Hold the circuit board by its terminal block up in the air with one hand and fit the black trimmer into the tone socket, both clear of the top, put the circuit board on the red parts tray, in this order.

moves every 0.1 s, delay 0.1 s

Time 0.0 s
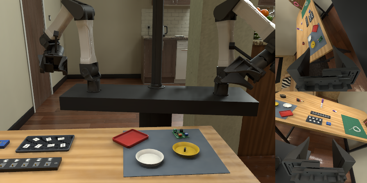C517 R405549504507550414402490486075 L581548470417546468505563578075

hold
R498500496501497503500 L499501499499501500500
R496501491502492507500 L498502497498503499500
R494501487503487511500 L497503495496505499500
R494501484504485512500 L496502494495506499500
R496502482504484513500 L495502493495506499500
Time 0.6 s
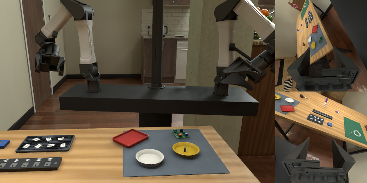C517 R404549500513554417406481473075 L580549469416546471509565575075

R500503482503484512500 L495502493495506498500
R503503481503484512500 L495502492495506498500
R506503481503484512500 L495502492496506499500
R511503480503483512500 L495503492496506499500
R515503480503483512500 L495504492495506499500
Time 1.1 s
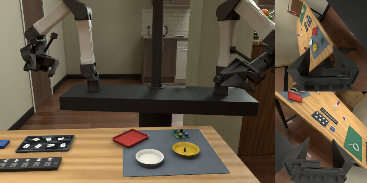C517 R406551489524562426424464445075 L577550466414546477520571568075

R518504481503483511500 L496503492495506498500
R521506483502482511500 L496503492495506498500
R525507483502482510500 L496503492495506499500
R528507483502482510500 L496503492495506499500
R528506484502482510500 L496503493495506499500
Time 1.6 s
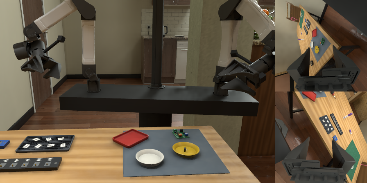C517 R416553480533570437452455425075 L575552463413547483528575560075

R528506485501482510500 L495503493494507498500
R529506485501483510500 L494504492495507498500
R531506486500483510500 L494503492495506498500
R533506489500483510500 L495503493495506499500
R535508493500483510500 L495503493495506499500
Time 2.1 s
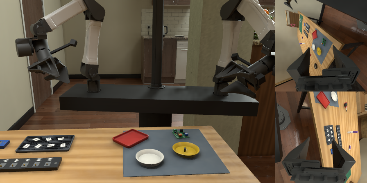C517 R431556473538577448484450415075 L572553460413548488537579550075

R536508495500482511500 L495504493495507499500
R535508496499483511500 L496503493495507498500
R535508496498483511500 L496503493494506498500
R535509497498483510500 L496503492494506498500
R534510497498483511500 L496503492495507498500
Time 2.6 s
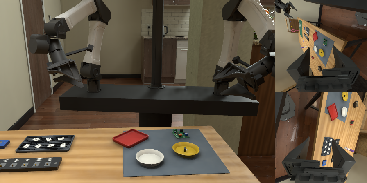C517 R448560470538582458519448417075 L570554457413549494543582538075

R534511496497484511500 L496504492495507498500
R535510495496484511500 L496504493495506498500
R535510494496484511500 L496504493495506498500
R534509493495484512500 L496503492495507498500
R533509491494485512500 L495504492495507499500
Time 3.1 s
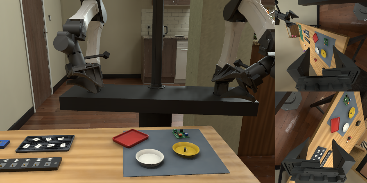C517 R466564467533587462551450430075 L568556454414551499549583527075

R532509489494485512500 L495504493495507499500
R532508487493485512500 L496505494495507498500
R533506486492486512500 L496505493495506498500
R535506486492486512500 L496505493495506498500
R537506485492486512500 L496504493495507498500
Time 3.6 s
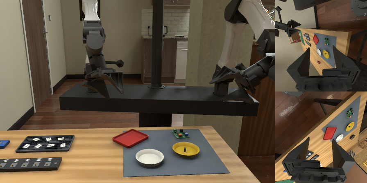C517 R482568461524588459576456451075 L566558451415553505553583514075

R538506482491486512500 L495504492495507498500
R537506482490487512500 L495504493495507498500
R537506482490487512460 L495504493495507498460
R537508483490487512460 L495504493495506499460
R537509482490486512460 L495504493495506499460
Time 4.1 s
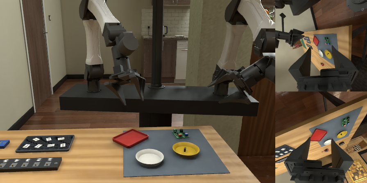C517 R498571453517585451591467474057 L564559448418556509556583502057

R537510483490487512475 L495504494495507498476
R538509482490487512500 L495504493495507498500
R538509481489488513500 L496504493495507498500
R537508480489488513500 L497504493495507498500
R537509482489488512500 L496504494496506498500
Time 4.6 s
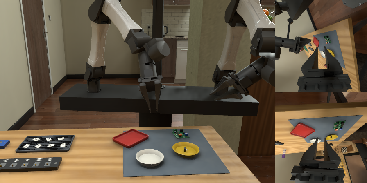C517 R516576444511579439599485499021 L562561445420559513558581489022

R536511485489488512500 L496503495496505499500
R530516492492491509500 L497503496497505499500
R521521499496495505500 L498503496497504499500
R512521503 L498503496497504499500
R507516503 L498503497498504499500
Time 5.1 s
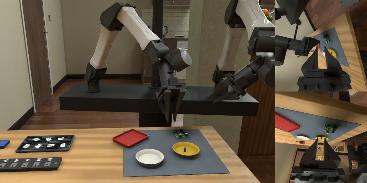C517 R530583439510572431599500514021 L560562443422561516558579480022

R504510502 L499502497498503499500
hold
R500504502
hold
hold
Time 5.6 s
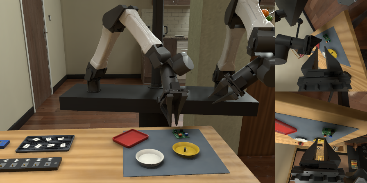C517 R531585440510572431599500514021 L560562442423562517558578477022

R503506504501499500500
R507511510502498498500
R508514511502498498500
R505515507502499499500
R503513502
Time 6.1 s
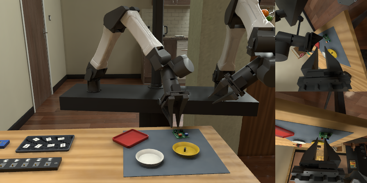C517 R534589443513573433599498516021 L560562442423562517558578477022

R501511501
R501507501
hold
hold
R500503500
R501504498
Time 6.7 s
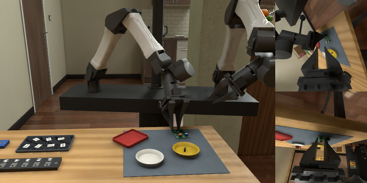C517 R533592442513573433599498516021 L560562442423562517558578477022

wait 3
R501500501
R501499502500500500500
R499499501
hold
R500499501
hold
hold
R499497502
R499496504
hold
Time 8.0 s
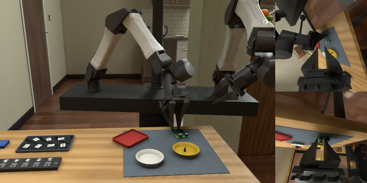C517 R534591443513573433599498516021 L560562442423562517558578477022

hold
hold
R500499499
R500500498
R502499499
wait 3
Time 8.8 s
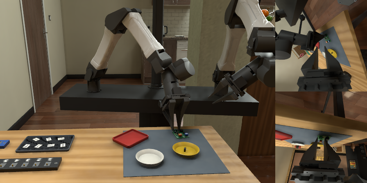C517 R534591443513573433599497516021 L560562442423562517558578477022

R500501499500500500479
hold
R501501500
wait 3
R500500500
R500494501
R500487501
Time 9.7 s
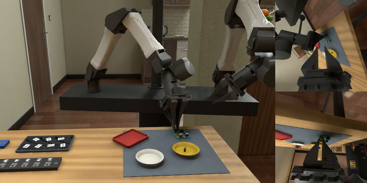C517 R534591443513573433599497516009 L560562442423562517558578477022

R499479502
R500475502
R502480501
hold
hold
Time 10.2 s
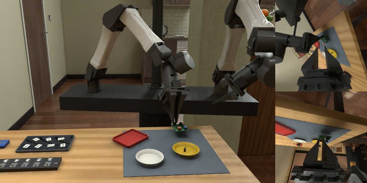C517 R533584444512574433599498516009 L560562442423562517558578477022

hold
R501505498
R501514496
R502518497
R501518498
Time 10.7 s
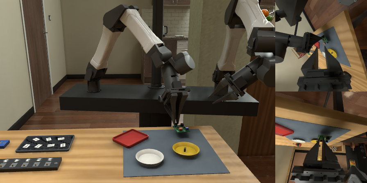C517 R534586443513573433599497516009 L560562442423562517558578477022

R500514499
R500511499500500500510
R499507499500500500508
hold
hold
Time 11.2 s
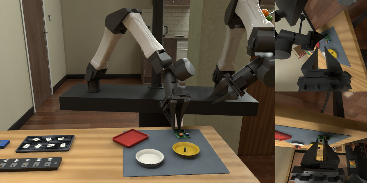C517 R534591443513573433599497516017 L560562442423562517558578477022

R498504500
hold
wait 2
R499504499500500501483
R498504499
hold
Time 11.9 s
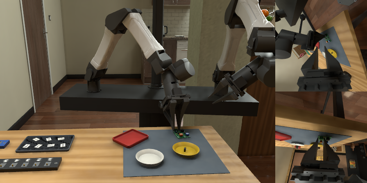C517 R534592443513573433599497516009 L560562442423562517558578477022

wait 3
R499501499
R499497499
R499491498
R499483499
R500478498
R500477497
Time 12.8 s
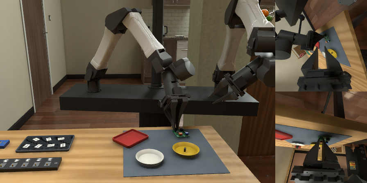C517 R534589443512574433599499517009 L560562442423562517558578477022

R501482497
R501489498
hold
hold
R495493496501501495500 L495504494496507498500
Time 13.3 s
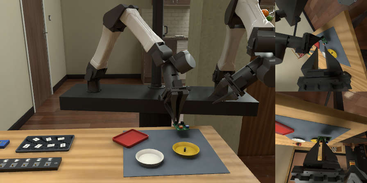C517 R534584443513573433599498517009 L560562442423562517558578477022

R491491495503502491500 L491508488491513497500
R488489496504503488500 L489510484488516497500
R488490497504503488500 L489510484489516497500
R488490498504503488500 L489511483489517496500
R488490497505503487500 L489512483488517496500
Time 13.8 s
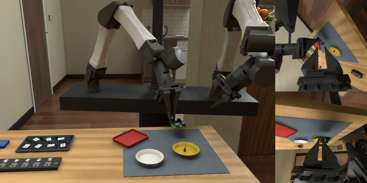C517 R529581442521574437598482512009 L556566435430568523553570453022

R488489496505503487500 L490512484488517496500
R488489495504503487500 L489511484488517496500
R488488495504503487500 L489511483488517497500
R488488496505503487500 L489511483488517497500
R488488496505503487500 L489512483489517496500
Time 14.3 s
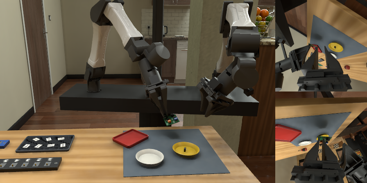C517 R523577440534574442592462505009 L551571427442577526539555426022

R489489497504503487500 L488512484489518496500
R488489497504503487500 L487511484488518497500
R488489497504503487500 L488510484488517497500
R487489496504503487500 L489510483488517496500
R488489496504502487500 L489511484488517496500
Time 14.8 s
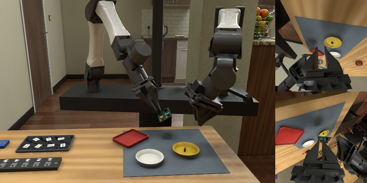C517 R516572439547570446582443497009 L545576419454585525517536408022

R488489496504502488500 L489511485489517497500
R488489496504503488500 L490511485489517497500
R488490497505503487500 L490511483488518497500
R488490497505503487500 L491512484489517497500
R487490497504503487500 L490515487491513497500
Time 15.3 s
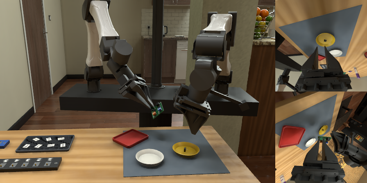C517 R510568437558564449568428488009 L540580411466592520490517402022

R487489497504503487500 L490518492494509498500
R488489497504502487500 L491517498
R489489496504502488500 L494515501
R492492497 L497511502
R496495499501501497500
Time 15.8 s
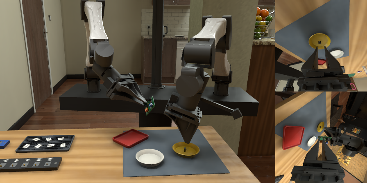C517 R504564435568555451552417479009 L536586409469594516480510403022

R499498500
hold
L499504501500501499500
L497507503499503499500
L494512506499505499500
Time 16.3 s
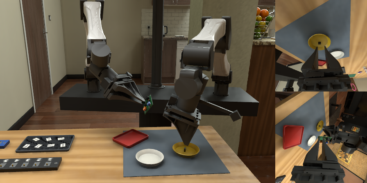C517 R504564435568554451551417479009 L536587409469594516479509403022

L495515506
L496513503500502500500
L499511500
L500511501
hold
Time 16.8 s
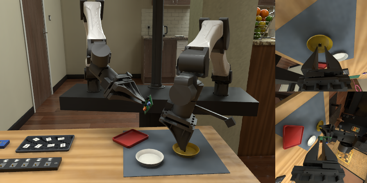C517 R504564435568554451551417479009 L534593410470594516475508404022

hold
hold
L501505503
L501506503500501500500
hold
hold
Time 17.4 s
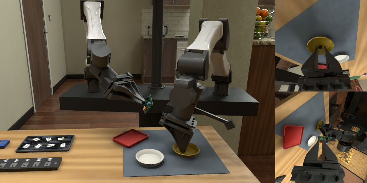C517 R504564435568554451551417479009 L535594410470594516475508404022

L500502502501500499478
hold
L500502500500500500500
hold
hold
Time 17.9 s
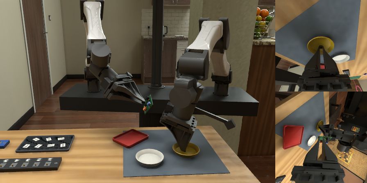C517 R504564435568554451551417479009 L535594411470594516475508404009

hold
L499501500
L500495500
L502487500
L501479500
L500475499
L500480498
hold
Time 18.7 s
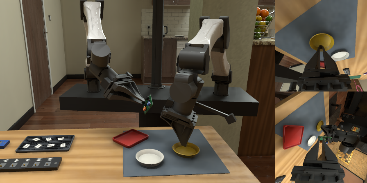C517 R504564435568554451551417479009 L535588411471594517475509404009

L500495498
hold
hold
R509500498 L499487500502495505500
R518502496 L498477502505490509500
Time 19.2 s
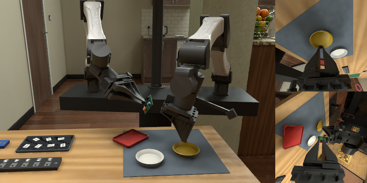C517 R504564435568554451551417479009 L535586411470594517475509404009

R524504492499500499500 L499469504507488511500
R527504491 L500467504508488512500
R529505491499499499500 L500465504508487512500
R530506491 L501465504507487512500
R530508491 L502465505507487512500
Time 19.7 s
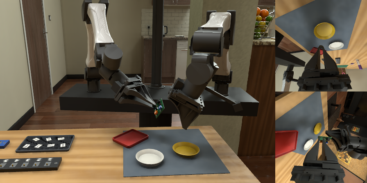C517 R515566433569554451551416479009 L535574413452585521491519402009

R529509491 L502466506508487512500
R528508492 L500468506508487512500
R528504492500499500500 L498470507508487512500
R527499492 L497474505508488511500
R525496493 L497480502507489510500
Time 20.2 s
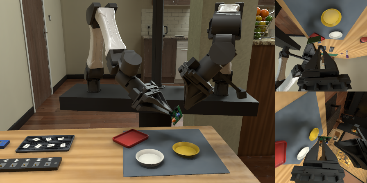C517 R530570428569554452551416479009 L535558416430569518509533406009

R521495494 L498491501505493506500
R516496495 L500500502
R510496497 L500504500
R505497498 L500505500
R502498499
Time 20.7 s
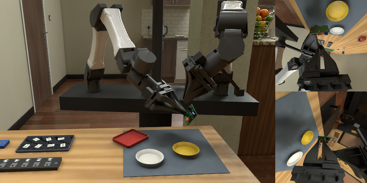C517 R537568426569554452551416480009 L534556417424563516513539409009

L501501499
hold
hold
L502503501500500502500
L504507503
L506509504501499502500
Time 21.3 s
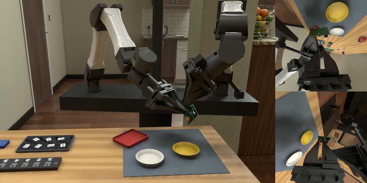C517 R537568426569554452551416480009 L535558417424562516513540409009

L505507503500499502500
L504504502
L503501502499500502500
L502500501
L502501501
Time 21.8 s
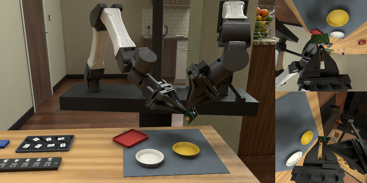C517 R537568426569554452551416480009 L537561418422561516513540409009

L501500500500500501500
hold
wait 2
L501499501
L502500501
L502500501499500501500
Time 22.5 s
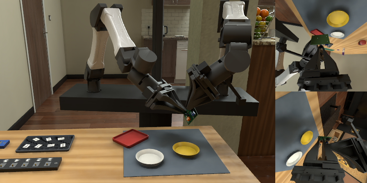C517 R537568426569554452551416480009 L537562418422560516512541409009

L501499501
hold
hold
L501499501
L501499501500500500500
L501499501
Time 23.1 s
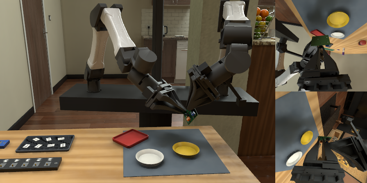C517 R537568426569554452551416480009 L537562419421560516512540409009

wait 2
R500496495498502499500 L506503502501499497500
R497493490497503499500 L511506503502499495500
R496489485496504499500 L515510504504498493500
R494486480494506498500 L519513506505498491500
R491481475493508497500 L523516508506498489500
